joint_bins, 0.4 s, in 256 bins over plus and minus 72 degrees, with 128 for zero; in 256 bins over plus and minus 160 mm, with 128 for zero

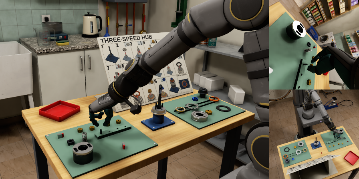R joints -4 15 11 117 51 15 -99, 501 156 47, 30 -17 -94, 49 87 0, 4, tips 12 27 105, 13 51 105, 5 37 62. Torso joints 530. Base. Camera -116 465 422, 77 -54 -36, -56 -83 3

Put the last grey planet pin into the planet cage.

134 132 135 129 136 124 117 14 128 128 128 128 128 128 128 128 128 128 128 128 128
